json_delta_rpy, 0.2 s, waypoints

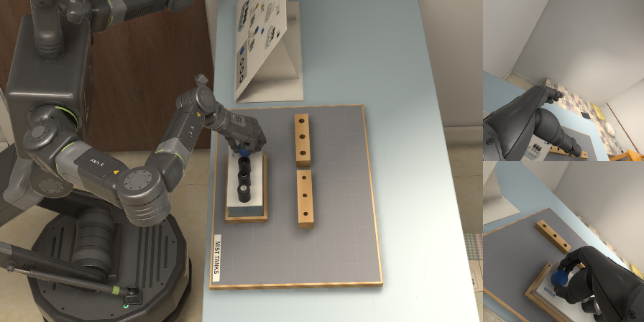R 493 -128 102, -1 0 -100, 100 10 -1, 24, tips 14 26 124, 24 66 125, 6 64 125, -9 40 61, -20 39 54. L 573 214 415, 20 -95 -24, -97 -22 5, 96, tips 15 12 123, 21 -106 124, 4 -106 125, -13 -107 122, -28 -104 102. Base. Camera 559 -1422 1637, -4 63 -77, 100 -2 -7

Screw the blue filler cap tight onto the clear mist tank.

{"right": {"position": {"x": 0.4, "y": 1.1, "z": 0.9}, "rotation": {"roll": -0.3, "pitch": -0.4, "yaw": -15.0}, "grip": 0.09, "thumb": {"thumb_x": 3.4, "thumb_y": 19.1, "thumb_z": -5.0}, "index": {"index_x": -1.7, "index_y": -9.5, "index_z": -2.9}, "middle": {"middle_x": -0.2, "middle_y": -7.2, "middle_z": -2.9}, "ring": {"ring_x": -1.0, "ring_y": 0.0, "ring_z": -2.4}, "little": {"little_x": -0.1, "little_y": 0.0, "little_z": -1.6}}, "left": {"position": {"x": 0.0, "y": 1.4, "z": -0.2}}, "base": {"forward": 0.0, "left": 0.1, "turn_left": 0.0}}
